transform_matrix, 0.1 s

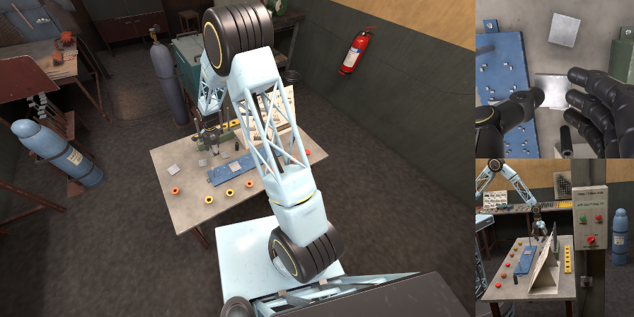R 662 198 118, 0 1 -100, 98 19 1, 26, tips 0 -25 175, 30 24 178, 0 24 178, -30 24 178. Camera 11 189 929, 57 -12 -82, -20 -98 0
matrix: -0.185 0.983 0.004 0.662 0.983 0.185 0.007 0.198 0.006 0.005 -1.000 0.118; gripper: 0.026; thumb: 0.000 -0.025 0.175; index: 0.030 0.024 0.178; middle: 0.000 0.024 0.178; ring: -0.030 0.024 0.178

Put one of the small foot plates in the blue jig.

matrix: -0.214 0.977 -0.005 0.664 0.977 0.214 0.009 0.135 0.010 -0.003 -1.000 0.126; gripper: 0.011; thumb: 0.000 -0.018 0.172; index: 0.030 0.019 0.177; middle: 0.000 0.019 0.176; ring: -0.030 0.021 0.177
